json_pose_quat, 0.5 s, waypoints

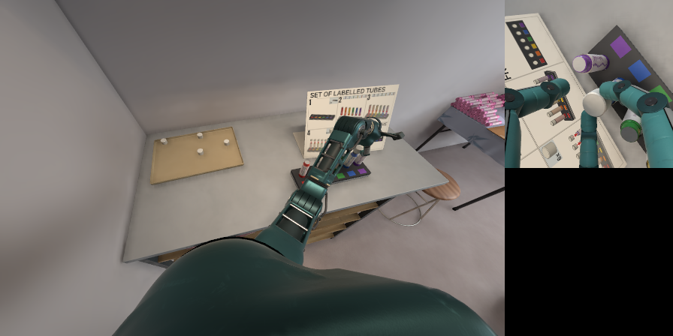R 408 -580 154, 10 -49 -87, -18 85 -50, 34, tips 0 -32 153, 19 11 155, -20 11 155. Base. Head -18 53. Camera 100 -23 641, 56 -19 -80, -32 -95 0
{"arm": {"position": [0.408, -0.580, 0.154], "rotation": [0.024, -0.100, 0.961, -0.258], "gripper": 0.034, "thumb": [0.000, -0.032, 0.153], "index": [0.019, 0.011, 0.155], "middle": [-0.020, 0.011, 0.155]}, "base": [0.000, 0.000, 0.000], "head": [-0.321, 0.934]}

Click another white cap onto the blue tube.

{"arm": {"position": [0.408, -0.579, 0.150], "rotation": [0.024, -0.100, 0.960, -0.259], "gripper": 0.020, "index": [0.008, 0.005, 0.150], "middle": [-0.008, 0.005, 0.150]}}
